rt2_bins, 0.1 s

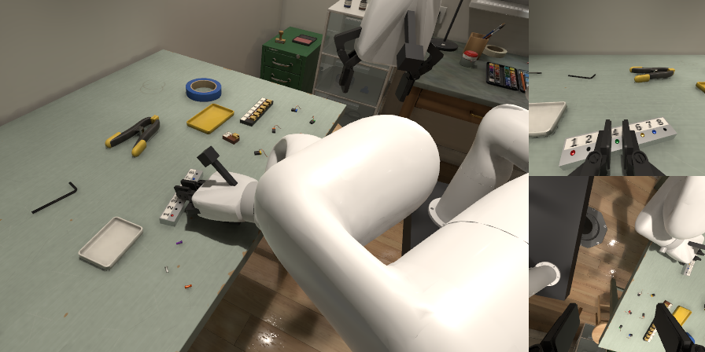R 352 -171 1108, 4 8 -100, 96 29 6, 89. L 648 -42 863, 95 -12 -29, -12 -99 0, 13. Camera 368 387 1362, 20 -72 -67, -94 -34 7

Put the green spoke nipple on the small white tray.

0 128 128 128 128 128 128 0 128 128 127 128 127 128 216
